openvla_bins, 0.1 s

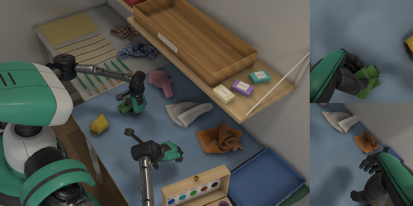R 36 214 1100, 0 66 75, 75 -49 44, 60, tips 15 9 124, 21 84 125, 4 84 125, -13 85 121, -27 87 109. L -128 22 1405, -51 10 85, -50 -84 -20, 16, tips 15 -32 124, 21 -63 125, 4 -63 125, -13 -59 122, -28 -61 109. Base. Camera 1092, 1 -67 -75

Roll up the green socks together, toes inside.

128 128 128 128 128 128 159 128 128 128 128 128 128 128 128 128 128 128 128 128 128 128 128 127 128 123 131 125 3 128 128 128 128 128 128 128 128 128 128 128 128 128 128 128 128 128 128
